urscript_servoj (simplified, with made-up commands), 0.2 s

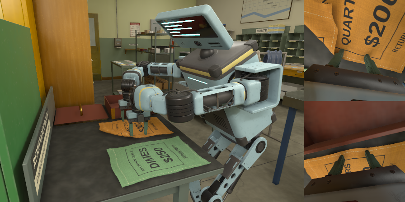R joints 118 55 -100 115 -96 80 -29, 459 -259 15, 0 0 -100, -100 1 0, 62. L joints 113 4 -93 88 83 -86 -7, 463 -54 16, 0 0 -100, -100 1 0, 63. Torso joints 364. Base. Camera 734 831 468, -34 -89 -29, -93 36 1
right: servoj([2.0516, 0.9592, -1.7386, 2.0090, -1.6800, 1.3999, -0.5016])
right: rq_move(112)
left: servoj([1.9639, 0.0754, -1.6229, 1.5364, 1.4423, -1.5082, -0.1142])
left: rq_move(110)
set_torso([0.364])
set_base([0.000, 0.000, 0.0000])

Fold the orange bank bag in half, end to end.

right: servoj([2.0317, 0.9548, -1.7450, 1.9958, -1.6981, 1.3823, -0.5074])
left: servoj([1.9497, 0.0718, -1.6321, 1.5239, 1.4281, -1.4952, -0.1221])
